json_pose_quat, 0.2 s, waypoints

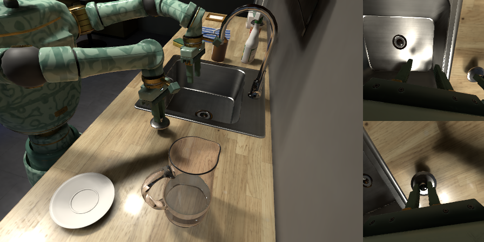R 586 68 230, 15 0 -99, -1 -100 0, 19. L 605 284 288, 15 1 -99, 1 -100 0, 52. Camera 887 -417 701, -31 69 -65, 88 47 7
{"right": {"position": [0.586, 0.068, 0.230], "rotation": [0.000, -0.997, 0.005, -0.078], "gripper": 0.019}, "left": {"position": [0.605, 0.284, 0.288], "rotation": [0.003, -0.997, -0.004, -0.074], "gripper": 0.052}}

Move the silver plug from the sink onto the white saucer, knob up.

{"right": {"position": [0.584, 0.040, 0.237], "rotation": [0.001, -0.997, 0.004, -0.077], "gripper": 0.000}, "left": {"position": [0.605, 0.283, 0.288], "rotation": [0.004, -0.997, -0.004, -0.074]}}
